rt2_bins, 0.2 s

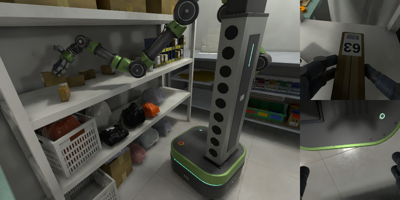R 32 -218 446, 0 0 -100, 100 0 0, 126, tips 0 -75 146, 12 74 147, -12 74 147. L 486 822 934, -21 74 -64, 97 26 -2, 35, tips 0 26 145, 12 -25 147, -12 -25 147. Base. Camera -499 903 1114, 73 -54 -41, -61 -79 -6

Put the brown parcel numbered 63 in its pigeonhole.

0 128 128 128 128 128 128 0 128 128 128 128 128 128 128 128 128 117 95 140 128 126 139 215 128 128 128 128 128 128 128 128 128 128 128 128
